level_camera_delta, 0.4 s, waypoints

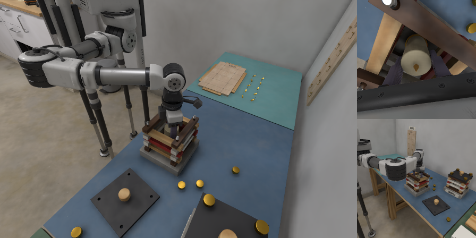R 1 488 451, 0 100 -1, 24 -1 -97, 53. Base. Camera 613, 4 69 73, 100 -6 0

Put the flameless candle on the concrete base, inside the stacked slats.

R500501500501500500515 B500500500
